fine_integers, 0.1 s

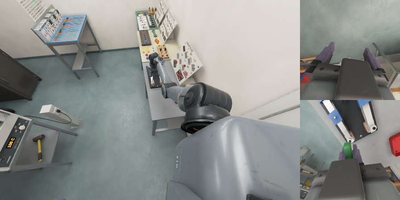R 301 -769 1003, 0 0 -100, -100 -3 0, 20. L 579 275 1051, 0 0 -100, 0 -100 0, 94. Base. Head -77 60. Camera 175 -65 1755, 11 -49 -87, -98 -22 0
30060,-76900,100304,-22551,21819,16,1965,57914,27469,105116,31414,-2,4,9400,0,0,0,-13501,10504

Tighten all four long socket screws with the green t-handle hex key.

30038,-76802,100004,-21776,22592,14,15,57905,27499,105127,31416,-1,3,9400,-2,6,0,-13486,10506
